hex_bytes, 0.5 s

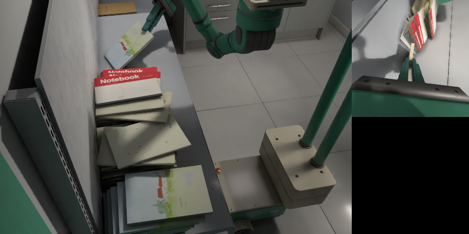R -115 689 1172, -47 49 -74, -45 -85 -27, 10. Camera 802, 1 72 70, 100 -1 0

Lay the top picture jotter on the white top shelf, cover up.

7E360285C7D98047F6BB2
